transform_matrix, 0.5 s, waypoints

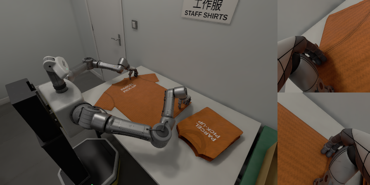R 739 -445 20, 0 -1 -100, 100 0 0, 61, tips 12 12 134, 25 89 135, 6 90 135, -11 90 131. L 746 147 18, 0 0 -100, -100 0 0, 61, tips 12 -12 134, 24 -90 135, 6 -89 135, -11 -90 131. Base. Camera -52 -774 792, 53 57 -63, 72 -70 -2
right matrix: -0.002 1.000 0.003 0.739 1.000 0.002 -0.005 -0.445 -0.005 0.003 -1.000 0.020; gripper: 0.061; thumb: 0.012 0.012 0.134; index: 0.025 0.089 0.135; middle: 0.006 0.090 0.135; ring: -0.011 0.090 0.131
left matrix: 0.000 -1.000 0.002 0.746 -1.000 0.000 -0.004 0.147 0.004 -0.002 -1.000 0.018; gripper: 0.061; thumb: 0.012 -0.012 0.134; index: 0.024 -0.090 0.135; middle: 0.006 -0.089 0.135; ring: -0.011 -0.090 0.131
base: 0.000 0.000 0.000

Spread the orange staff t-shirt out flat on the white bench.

right matrix: -0.002 1.000 0.003 0.739 1.000 0.002 -0.005 -0.445 -0.005 0.003 -1.000 0.012; thumb: 0.013 0.012 0.134; middle: 0.006 0.089 0.135
left matrix: 0.000 -1.000 0.001 0.746 -1.000 0.000 -0.004 0.147 0.004 -0.001 -1.000 0.012; thumb: 0.013 -0.012 0.134; index: 0.025 -0.090 0.135
